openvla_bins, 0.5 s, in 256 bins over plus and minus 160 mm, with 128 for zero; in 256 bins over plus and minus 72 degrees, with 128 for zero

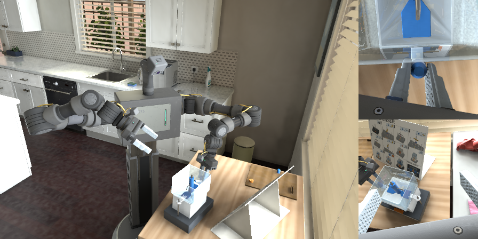R -115 95 1036, 79 60 16, -13 41 -90, 110. L 122 308 1349, -24 93 26, -61 -36 71, 20. Base. Camera 1016, 4 -91 -42

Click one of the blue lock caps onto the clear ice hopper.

128 128 128 128 128 128 255 127 137 132 128 128 128 0 128 128 128
